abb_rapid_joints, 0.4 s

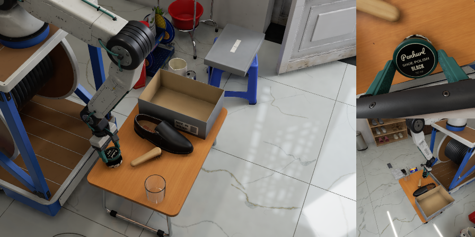R joints 2 95 116 0 -43 3, 516 -38 332, 21 0 -98, -9 -100 -1, 74. Camera 1188 -876 1749, -27 60 -76, 91 42 1
MoveAbsJ [1.7,95.4,116.0,-0.1,-43.3,3.4], vmax, fine, tool0;
g_MoveTo 73.9;

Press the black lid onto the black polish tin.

MoveAbsJ [1.8,98.1,112.6,-0.2,-42.6,3.3], vmax, fine, tool0;
g_MoveTo 64.0;
